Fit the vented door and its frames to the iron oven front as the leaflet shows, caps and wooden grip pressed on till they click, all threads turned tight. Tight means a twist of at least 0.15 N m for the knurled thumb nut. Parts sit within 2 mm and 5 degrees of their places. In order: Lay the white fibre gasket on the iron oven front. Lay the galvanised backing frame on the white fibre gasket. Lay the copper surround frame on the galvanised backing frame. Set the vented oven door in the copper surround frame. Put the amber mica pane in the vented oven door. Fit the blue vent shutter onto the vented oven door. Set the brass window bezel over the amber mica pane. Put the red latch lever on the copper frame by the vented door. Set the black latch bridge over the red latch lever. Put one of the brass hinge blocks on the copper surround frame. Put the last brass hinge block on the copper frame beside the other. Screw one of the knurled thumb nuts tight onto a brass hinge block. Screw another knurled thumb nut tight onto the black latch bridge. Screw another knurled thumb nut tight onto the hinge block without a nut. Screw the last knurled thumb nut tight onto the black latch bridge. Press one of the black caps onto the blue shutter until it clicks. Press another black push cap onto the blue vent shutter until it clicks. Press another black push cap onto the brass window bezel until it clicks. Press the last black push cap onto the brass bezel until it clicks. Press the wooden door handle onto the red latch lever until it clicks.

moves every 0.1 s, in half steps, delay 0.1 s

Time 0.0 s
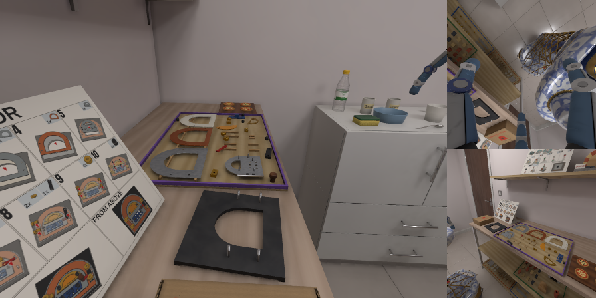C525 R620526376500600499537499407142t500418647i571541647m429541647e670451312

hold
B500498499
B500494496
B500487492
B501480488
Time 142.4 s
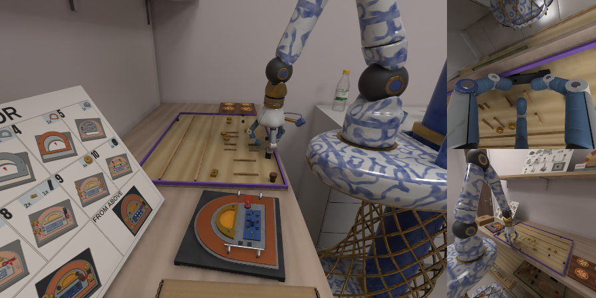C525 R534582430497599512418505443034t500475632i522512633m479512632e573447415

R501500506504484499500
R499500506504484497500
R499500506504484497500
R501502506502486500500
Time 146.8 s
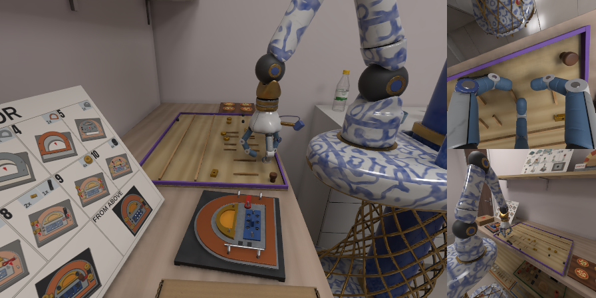C525 R527579405502600500414501449034t500475632i521512633m479512632e572447411

R500474500500562502500
R502480500500548502500
R500486500500532502500
R500492500500518500500
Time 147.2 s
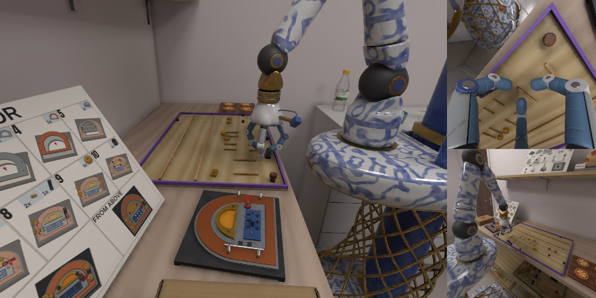C525 R527574405500600500401500486034t500475632i521512633m479512632e577445410

hold
hold
hold
R500488502500484500500
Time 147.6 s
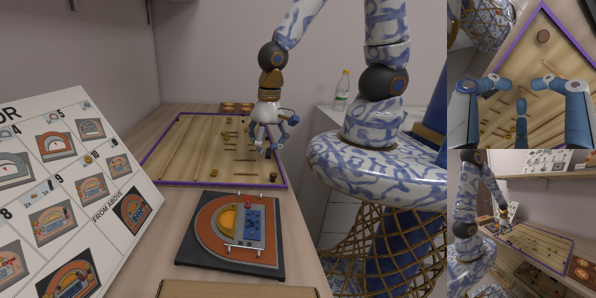C525 R527574405500600500400500491034t500475632i521512633m479512632e577445410

R500474502500468500500
R500456502500452500500
R502446500502440500500
R502444500502434500500
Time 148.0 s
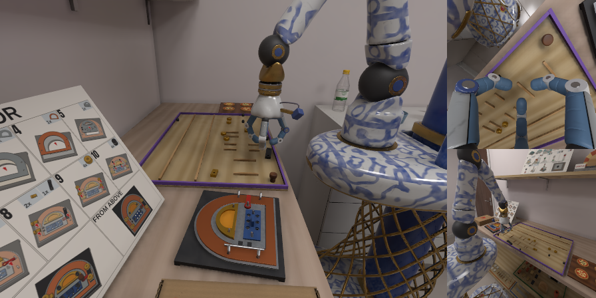C525 R527567405500600500406500466034t500475632i521512633m479512632e584443412

R500448502502438500500
R498458502502452500500
R500472500500468500500
R500486500500484500500
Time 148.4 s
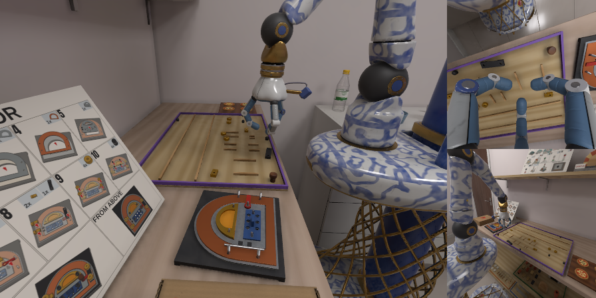C525 R527557405499600500427500432034t500475632i521512633m479512632e591442413

hold
hold
hold
R503510508500516498500
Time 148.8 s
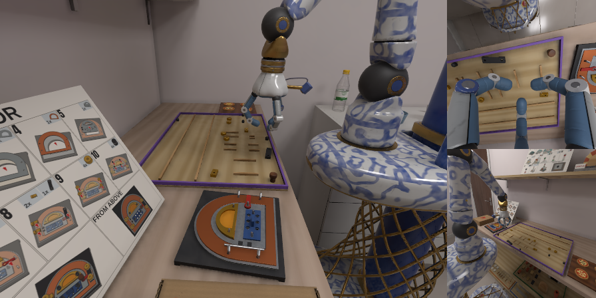C525 R527556405499600500430500429034t500475632i521512633m479512632e592441413

R508522517500534498500
R512536527498554500500
R517546534498570500500
R520556542498584498500
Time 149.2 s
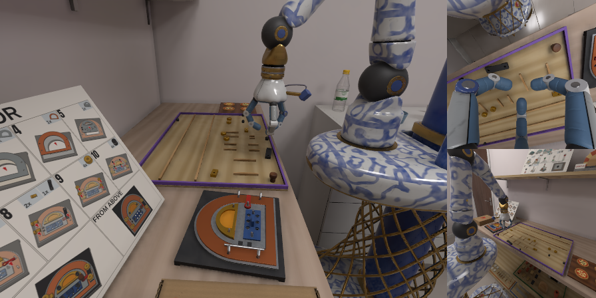C525 R530563410500600500409500458034t500475632i521512633m479512632e588442413

R521560546498590498500
R520562542498582498500
R517562534500568498500
R509552521500542500500
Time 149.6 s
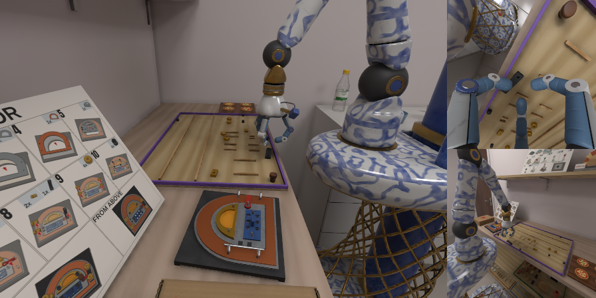C525 R534576419502600499401502515034t500475632i521512633m479512632e578445415

R505540509500520500500
R502522502
hold
hold
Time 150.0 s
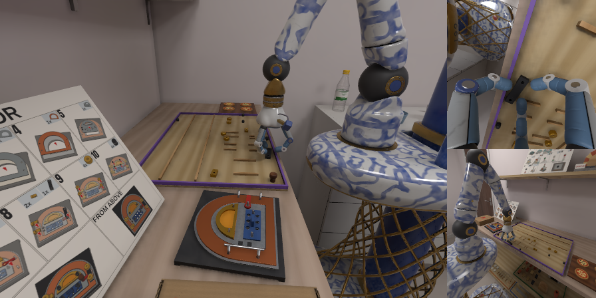C525 R534582420502600499403502524034t500475632i521512633m479512632e573447415

hold
R498486502500490502500t500497500i503502500m497502500
R497476505500480502500t500492502i508504502m492504502
R497480508502468502500t500489506i512507508m488507508
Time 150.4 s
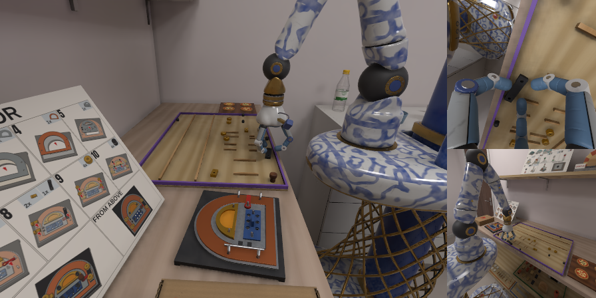C525 R534579420501600499401501517039t500472633i524514633m476514633e576446415

R493492511503458504500t500485513i514508513m486508513
R492498511503454504500t500484512i516509511m484509512
R493498509503454504500t500485507i513508506m487508506
R493498509503456504500i508505502m492505502
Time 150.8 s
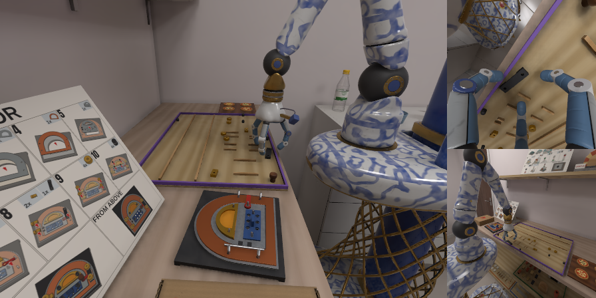C525 R532578422498600500401498486080t500453647i542524646m458524646e577445417

R493498509503456504500
R493498511505456503500t500497500
R493498511505454503500
R493498511505454503500
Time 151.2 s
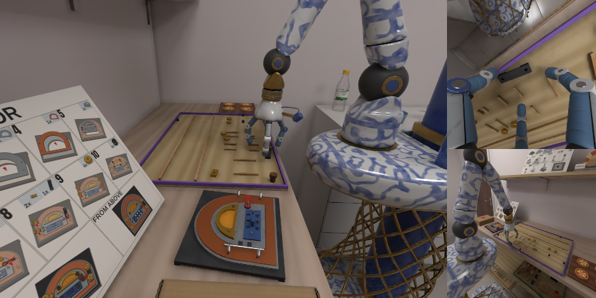C525 R531578424496600501411497455089t500447647i545526647m455527647e577445418

R492496511505456503500
R493496509505460503500
R495498507504466501500
R497500505502478500500
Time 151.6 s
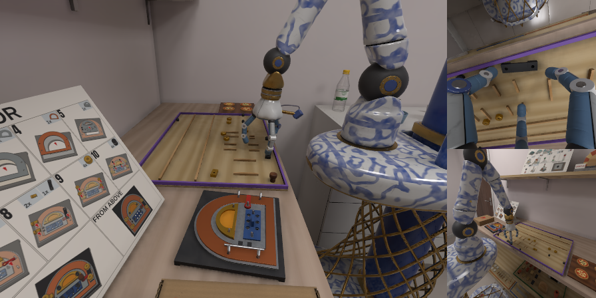C525 R529577426493600502428496431089t500447647i545526647m455527647e578445420

hold
hold
hold
hold
R502514500499502504500
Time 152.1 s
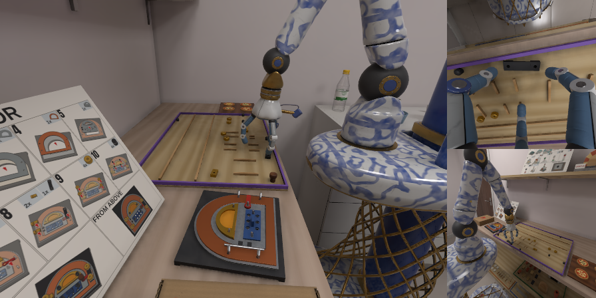C525 R529577427493600502431496428089t500447647i545526647m455527647e578445420

R504528499
R502530500
R500524498500500502500
hold
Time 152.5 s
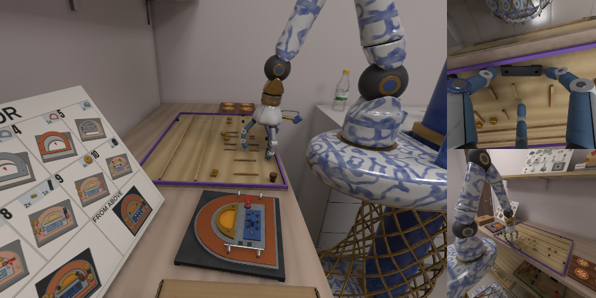C525 R529583427491600501430495429089t500447647i545526647m454527647e573447421

R500504500
hold
Ri501500500
Rt500503500i498498500m502498500
R500500500t500505500i496497500m504497500
hold
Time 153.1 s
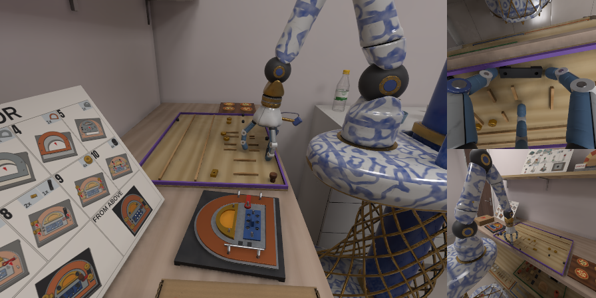C525 R530583426491600501430494429089t500447647i545526646m455526647e573447421

R502498500t500505500i496497500m504498500
R502498500500500502500t500505500i496497500m504498500
R502500500i496498500m505498500
Rt500505499i492496499m508496499
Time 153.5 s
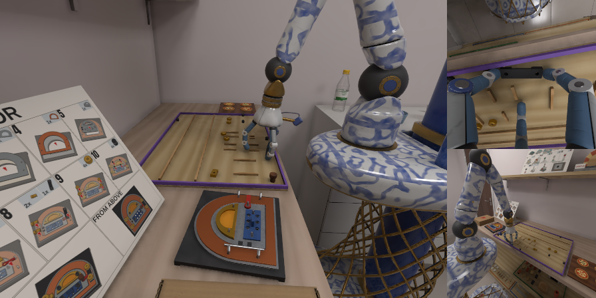C525 R530583426490599501430494429078t500453647i541524646m460523647e573447421

Rt500505499
Rt500507499i492494499m506496499
Rt500507499i494493499
hold
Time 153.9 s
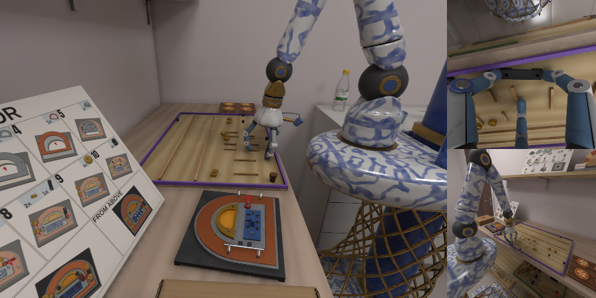C525 R530583426490599501430494429070t500454646i538525646m467520646e573447421

Rt500505500i497493500m499500501
Rt500504500i498494500m498501501
Rt500503500m497502501
Rt500506499i494492499m501500499
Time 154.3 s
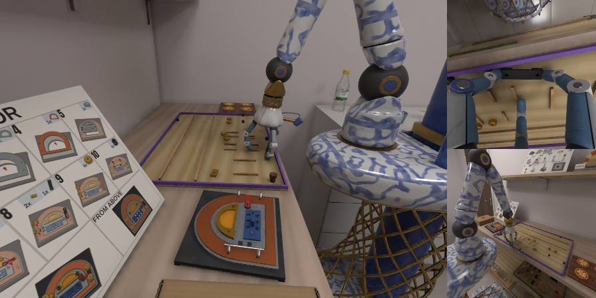C525 R530583426490599501430494429071t500454647i539524647m466519646e573447421

Rt500507499i493492499m503499499
Rm503498499
R500498500
R502486500t500506499i494492499m499500500
R502476502t500505499i495493499
R502470502i496493499
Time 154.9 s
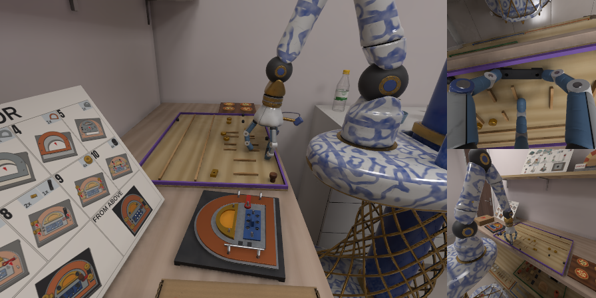C525 R530581426490599501430494429069t500455647i539524647m468518645e576446421

R500472500m498501500
R500482500m500501500
Rt500507499i494492499m501500500
Rm502499500
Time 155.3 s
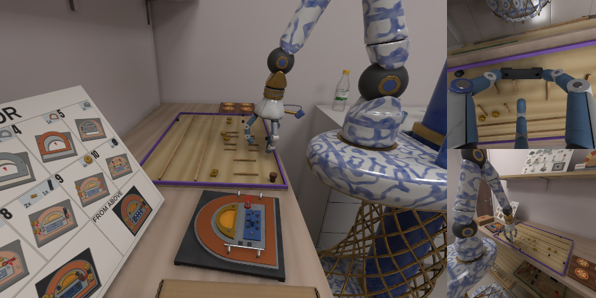C525 R530577426490599501430494429070t500455646i539524647m467519645e580444420

Ri493491499
R500496498500502500500
R497482492500506500500i494492499
R494468483500514500500
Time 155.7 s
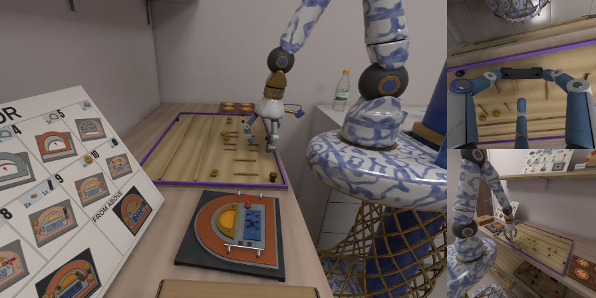C525 R530575426490599501429494430068t500455646i539524647m469518645e582444419

R484470456500534498500
R475482427497556496500t500506499m499500500
R468494402497574496500i495492499
R466498392498582498500
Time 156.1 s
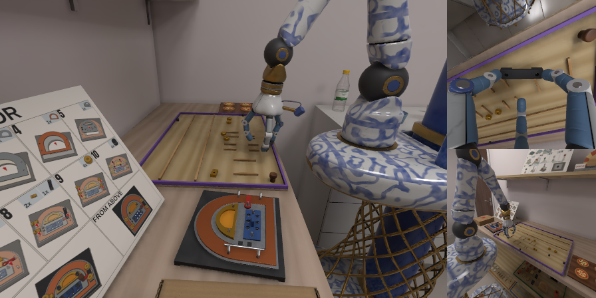C525 R526571412493600504409496459069t500455646i539524647m469518645e581444414

R467500383498588498500
R469500379500588500500e461518437
R471498379500588500500e464522428
R473498381500584502500i493492498m501500500
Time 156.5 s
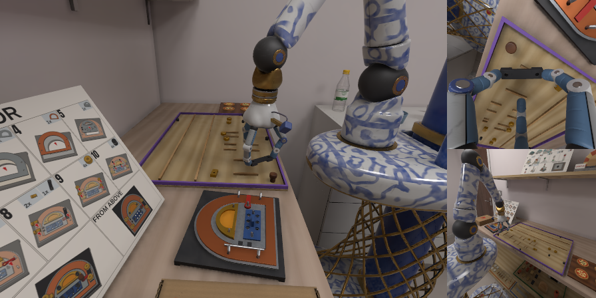C525 R519571388499600509402497520069t500455646i540523647m468518645e573448401

R477500392502576502500
R481504408502564502500
R487512437500544502500
R493518463500524502500
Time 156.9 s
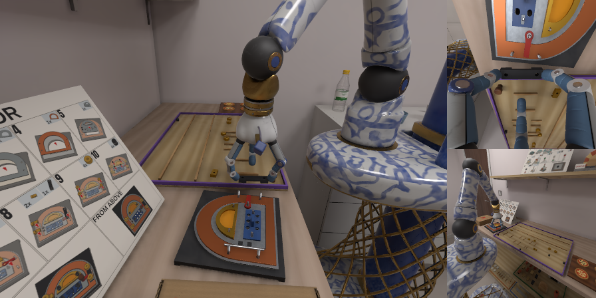C525 R516572369503599512421495561068t500454646i539523646m469518645e568453389

R498512486500510500500
R499504496
hold
hold
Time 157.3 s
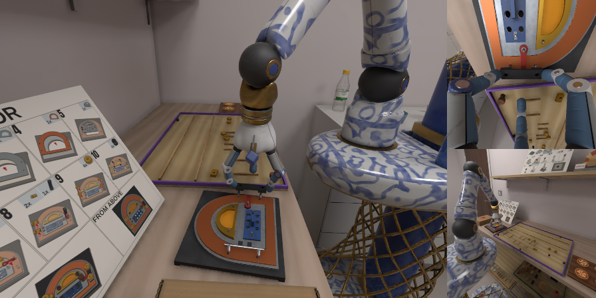C525 R515574367504599512424495565068t500454646i539523646m469518645e566455387

R498500500
R496502501500498500500
R496504501
R498504500500498502500
R498504500
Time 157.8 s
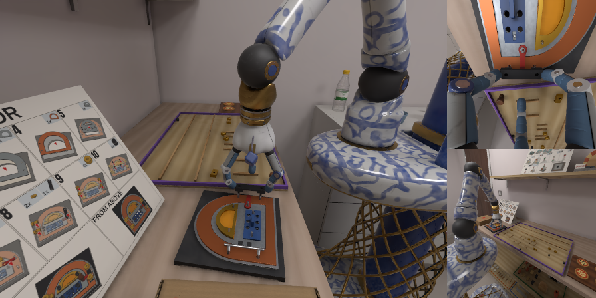C525 R515575367503599512423495564068t500454646i539523646m469518645e566455387

R500504500
R500506500
R500506500
hold
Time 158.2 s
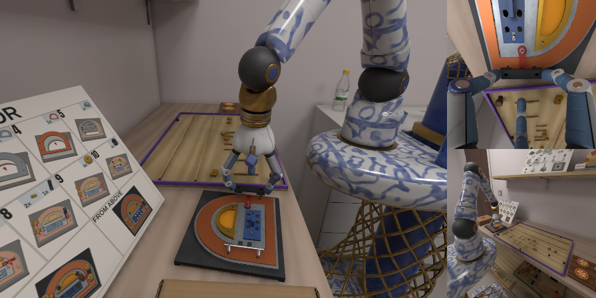C525 R515576367503599512423494563068t500454646i539523646m469518645e566455386

hold
hold
R500506500
R500512500
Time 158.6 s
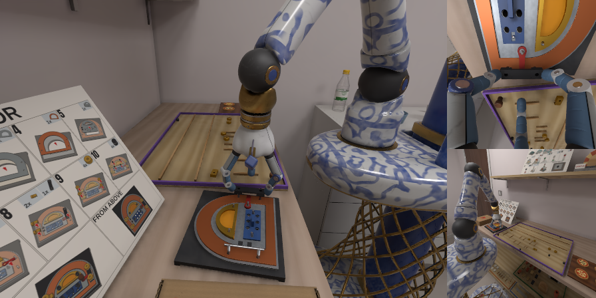C525 R515577367503599512423494563068t500454646i539523646m469518645e565456386

R500516500
R500516500
R500510500
hold
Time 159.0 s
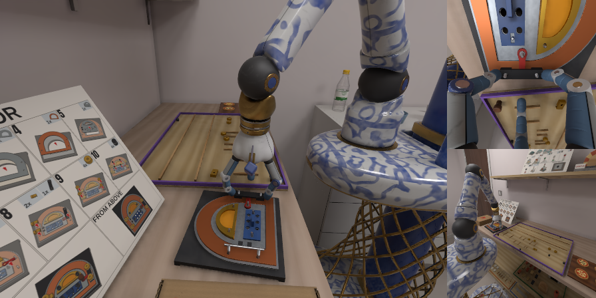C525 R515580367503599512423494563068t500454646i539523646m469518645e564457385

hold
Rt500505500i496494499
Rt500502500i498498500
R500498500t500499500i501500500m500500501
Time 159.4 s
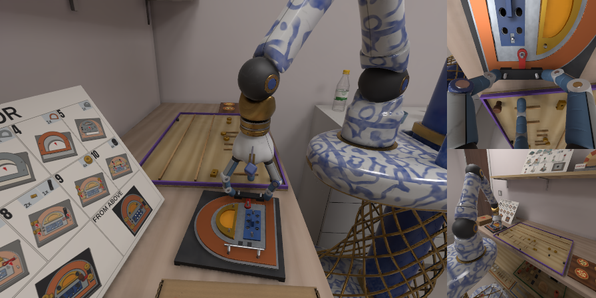C525 R515580367503599512423494563069t500454647i539523646m469518645e564457385

Rt500499500i501501500m499501501
Rt500498500i502501500m498501501
Rt500498500i502501500m497502501
Rt500497500i502501500
Rt500498500m496502500
Rt500499500i501500500m494503500
